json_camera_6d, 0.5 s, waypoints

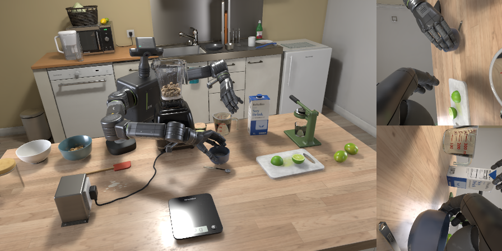R 124 116 1223, 76 65 3, 34 -44 83, 79, tips 15 2 125, 21 95 125, 4 96 125, -12 90 122, -27 91 108. L 232 -91 1374, 68 73 -1, 47 -43 77, 96, tips 15 12 123, 22 -105 124, 4 -106 125, -13 -107 122, -28 -105 102. Camera 1628, -5 -89 -45
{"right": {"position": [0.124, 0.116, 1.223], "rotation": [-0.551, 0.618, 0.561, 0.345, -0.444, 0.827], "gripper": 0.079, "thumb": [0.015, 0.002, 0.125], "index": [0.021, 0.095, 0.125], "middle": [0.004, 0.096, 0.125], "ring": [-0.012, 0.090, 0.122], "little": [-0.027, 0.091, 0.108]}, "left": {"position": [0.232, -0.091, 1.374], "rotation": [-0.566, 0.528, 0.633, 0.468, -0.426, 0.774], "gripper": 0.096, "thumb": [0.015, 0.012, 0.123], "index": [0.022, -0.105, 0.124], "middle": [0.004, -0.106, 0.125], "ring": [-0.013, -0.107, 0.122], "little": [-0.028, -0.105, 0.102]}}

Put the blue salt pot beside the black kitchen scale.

{"right": {"position": [0.003, 0.162, 1.148], "rotation": [-0.540, 0.597, 0.593, 0.404, -0.434, 0.805], "gripper": 0.064, "thumb": [0.015, 0.030, 0.124], "index": [0.020, 0.077, 0.126], "middle": [0.004, 0.084, 0.125], "ring": [-0.012, 0.091, 0.122], "little": [-0.027, 0.092, 0.108]}, "left": {"position": [0.232, -0.091, 1.374], "rotation": [-0.567, 0.529, 0.632, 0.468, -0.425, 0.775], "gripper": 0.096, "thumb": [0.015, 0.012, 0.123], "index": [0.021, -0.105, 0.124], "middle": [0.004, -0.106, 0.125], "ring": [-0.013, -0.106, 0.122], "little": [-0.028, -0.105, 0.102]}}
